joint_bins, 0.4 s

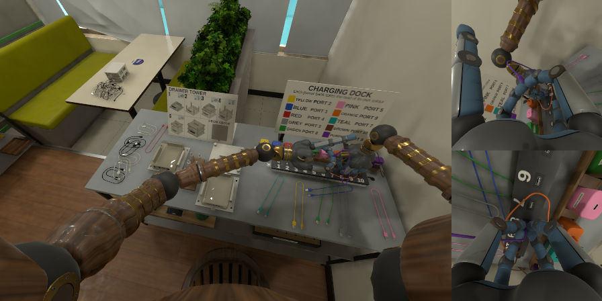R joints 84 69 -103 88 68 -76 51, 576 -626 66, 2 0 -100, 75 -66 2, 7, tips 0 -17 178, 13 1 179, 1 10 179, -15 -2 179. L joints 4 40 -77 83 123 -24 7, 508 -446 281, -10 -99 0, -99 10 0, 0, tips 0 7 161, 128 0 172, 0 -9 162, -116 0 177. Torso joints 510. Base. Head 0 54. Camera 109 -5 885, 59 0 -81, 0 -100 0

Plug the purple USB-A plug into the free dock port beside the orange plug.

128 128 128 128 128 128 128 0 128 129 128 127 128 128 128 127 127 130 128 127 128 128 128 128 128 128 128 0 128 128 128 128 128 128 128 128 128 128 128 128 128 128 128 128 128 128
